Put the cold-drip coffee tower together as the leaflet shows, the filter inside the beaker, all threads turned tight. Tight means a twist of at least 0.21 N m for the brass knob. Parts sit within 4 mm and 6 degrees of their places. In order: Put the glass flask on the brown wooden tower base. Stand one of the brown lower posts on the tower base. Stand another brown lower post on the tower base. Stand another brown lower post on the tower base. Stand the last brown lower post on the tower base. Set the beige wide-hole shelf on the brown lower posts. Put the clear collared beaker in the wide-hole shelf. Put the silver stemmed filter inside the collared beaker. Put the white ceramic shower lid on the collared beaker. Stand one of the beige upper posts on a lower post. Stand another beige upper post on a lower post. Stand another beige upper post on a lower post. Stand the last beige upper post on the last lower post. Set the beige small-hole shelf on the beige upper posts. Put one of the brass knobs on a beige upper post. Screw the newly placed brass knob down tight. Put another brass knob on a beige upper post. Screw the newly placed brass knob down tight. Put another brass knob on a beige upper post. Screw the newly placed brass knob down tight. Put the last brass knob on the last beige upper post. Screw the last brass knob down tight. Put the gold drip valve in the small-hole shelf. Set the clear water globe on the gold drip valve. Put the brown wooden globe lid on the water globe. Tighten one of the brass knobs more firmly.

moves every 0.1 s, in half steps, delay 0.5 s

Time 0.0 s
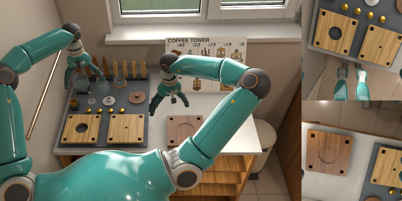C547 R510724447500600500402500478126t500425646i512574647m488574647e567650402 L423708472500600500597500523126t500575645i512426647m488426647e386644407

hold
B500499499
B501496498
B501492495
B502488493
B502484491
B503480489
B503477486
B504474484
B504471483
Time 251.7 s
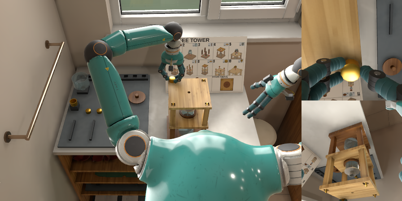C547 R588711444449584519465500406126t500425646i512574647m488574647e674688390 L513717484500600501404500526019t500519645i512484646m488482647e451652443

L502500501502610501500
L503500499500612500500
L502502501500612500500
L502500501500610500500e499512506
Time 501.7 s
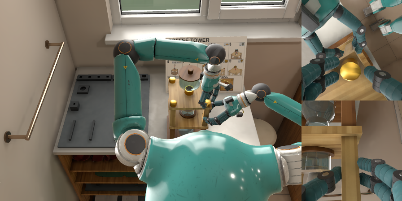C547 R550742449416553494507500400015t500481644i512514646m488514646e658727410 L548718449500600500441500419033t500525645i512475647m488475647e473659453

Lt500501500i500505500m500499500
Lt500494498i500504499m500506498
Lt500482493i500512495m500517495
L500500500500502500500t500475488i500518492m500521492
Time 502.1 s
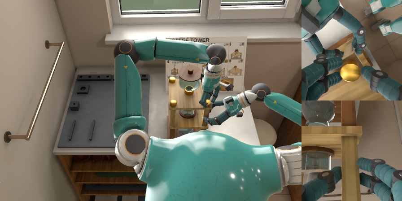C547 R550742449416553494507500400015t500481644i512514646m488514646e658727410 L548718449500600500441500419023t500521645i512481647m488480647e474659453

L500500500500512500500t500477489
L500500500500522500500t500477489
L500500500500524500500t500477489i500517493m500520492e500500500
L500500500500520500500t500474487i500520491m500523491
Rt500528487i500470482 L500500500500518500500t500471485i500522490m500525490
L499500502500520500500t500469483i500523489m500527488
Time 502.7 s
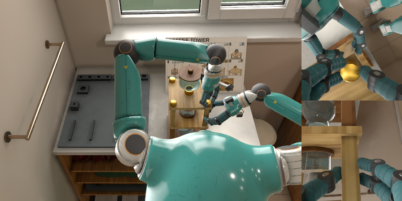C547 R550742449416553494507500400015t500481644i512514646m488513646e658727410 L548718449500600500441500419018t500518645i512485646m488481647e474659453

L499500502500518500500i500521490
L498500503502514501500i500518491m500529486
L498498503502508501500i500517492m500530486
hold
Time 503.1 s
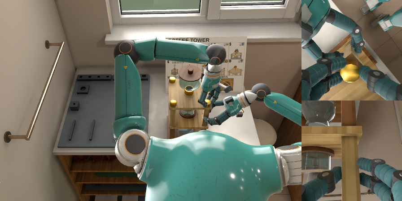C547 R550742449416553494507500400015t500481644i512514646m488513646e658727410 L548718449500600500429500429017t500517645i512485646m488482646e474659453

Li500514494
hold
Rt500522490i500477488m500484493 Lt500478489i500511495m500524490
Rt500508498i500492497m500494498 Lt500492497i500504498m500509497
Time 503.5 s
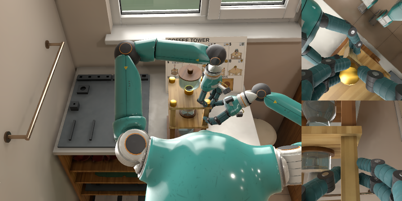C547 R550742449416553494507500400016t500481645i512514646m488513646e658727410 L548718449500600500421500439013t500516644i512491644m488480647e474660453

Rt500499500i500501500m500501500 Lt500501500i500499500m500499500
Rt500498500i500502500m500502500 Lt500502500i500498500m500498500
Rt500497500i500503500m500503500 Lt500503500i500497500m500497500
Rt500497500i500504500m500504500 L498500503500500500500t500503500i500496500m500496500
Rt500492500i500510500m500511500 Lt500507500i500488501m500496499
Rt500494500i500509500m500510500 Lt500508500i500487501m500498499
Rt500498500i500507500m500508500 Lt500505501i500486502
Li500495501
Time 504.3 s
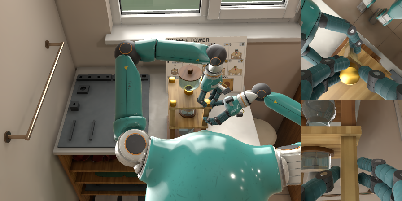C547 R550742449416553494507500400020t500478645i512515646m488514646e658727410 L548718448500600500420500440018t500518645i512489644m488478648e474660453

Ri500502500 Li500500501
Rm500501500
hold
hold
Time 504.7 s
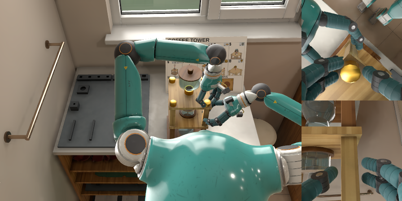C547 R550742449416553494507500400034t500471645i512523646m488523646e658727410 L548718449500600500420500440031t500525645i512479645m488474647e474660453

L500496500
L500482500
R502498501 L500468500
R512492500 L499462497501490498500
R522484502 L496464495501480498500
R530482501 L492462490501474498500
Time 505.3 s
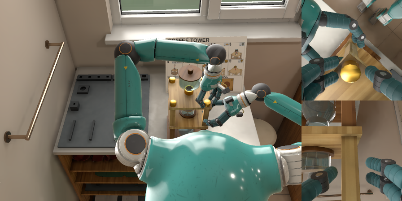C547 R550742449416553494507500400038t500472645i512527646m488527646e658727410 L548718449500600500420500440035t500527646i512475647m488474647e474660453

R531482502 L490458485500468496500
R531482502 L485456482502464497500e476464477
R530480501 L479458481502464497500e473464475
R527482502 L474462480500464496500e468470476
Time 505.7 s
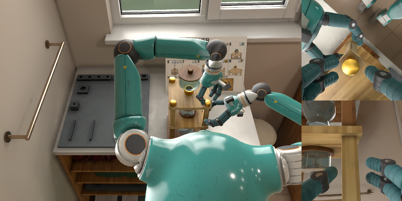C547 R551741449416553494507500400038t500472645i512527646m488527646e659727410 L548712449500600500422501438035t500527646i512475647m488474647e473658452

R524486503 L472468484500464496500
R515490502 L470472487500466496500
L469474489502466497500
L466478491502466497500
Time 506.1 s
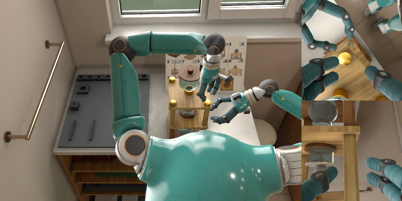C547 R558737449416553494507500400038t500472645i512527646m488527646e662724406 L546703446503600502438503421035t500527646i512475647m488474647e470651448

L464482495501466494500
L462488501501466494500
L459490506500464496500e457492475
L455492509500464496500e452494472
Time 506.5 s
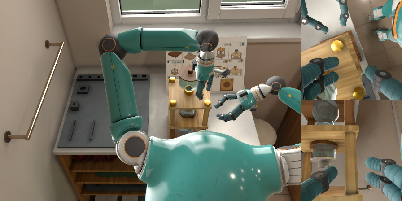C547 R563734450416553494507500400038t500472645i512527646m488527646e665721404 L540696442506600504461506408035t500527646i512475647m488474647e463646443

L454492510501464494500
L453496512501464494500
L454498515501464494500
L453500517500464496500
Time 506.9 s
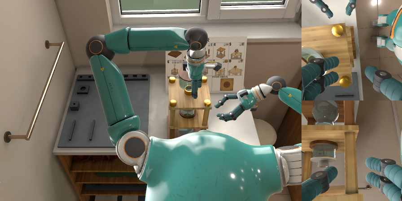C547 R563734450416553494507500400038t500472645i512527646m488527646e665721404 L532692441508599507487508401035t500527646i512475647m488474647e454644439

R500500500 L451500516500464496500
L451500516501464494500
L450500514501464494500
L448500513501464494500e459508464
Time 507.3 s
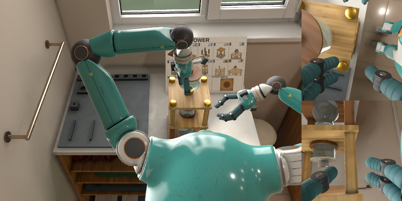C547 R562734450416553494507500400038t500472645i512527646m488527646e664721404 L522690443510599510515509401035t500527646i512475647m488474647e443644433

L449498512501462494500
L450496510501462494500
L448496509501464494500
L447498508501464494500
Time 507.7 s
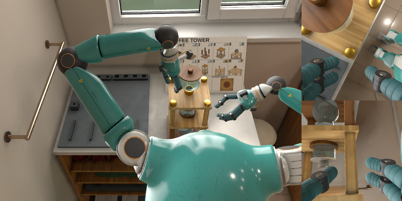C547 R563734450416553494507500400038t500472645i512527646m488527646e664721404 L512690447512598514541508409035t500527646i512475647m488474647e433646427

L448498506500464493500
L449498507500466493500
L452500507500468496500
L462500505499474497500
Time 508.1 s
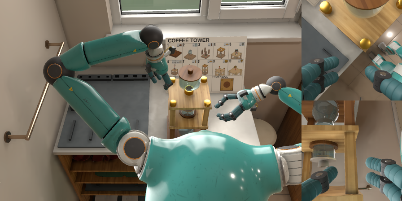C547 R563734450416553494507500400038t500472645i512527646m488527646e665721404 L501690449512598518565506424035t500527646i512475647m488474647e423649419

L474500505499482497500
L486500504501490498500
hold
L500500500500500500500
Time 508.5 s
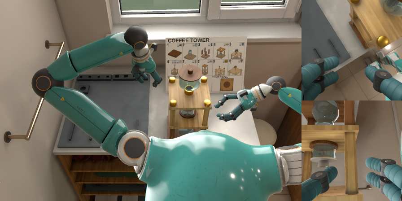C547 R562734450416553494507500400038t500472645i512527646m488527646e665721404 L489689451512597522583502445035t500527646i512475647m488474647e416654411

hold
R503498499t500495500i500505500m500505500
R517488494t500487500i500513500m500513500
R536478491t500485500i500516500m500516500
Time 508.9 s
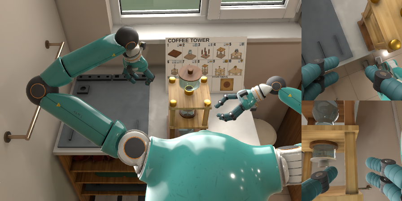C547 R562734450416553494507500400038t500472645i512527646m488527646e665721404 L483689452511597523590500457035t500527646i512475647m488474647e413656407

R548470486i500512500m500512500
R550468486t500494500
R545470487
R537476489
R522486494
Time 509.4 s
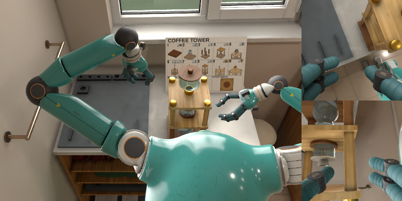C547 R565732449416553494507500400052t500465645i512534646m488534647e665721403 L483689452511597523590500457035t500527646i512475647m488474647e412656407

hold
hold
hold
hold
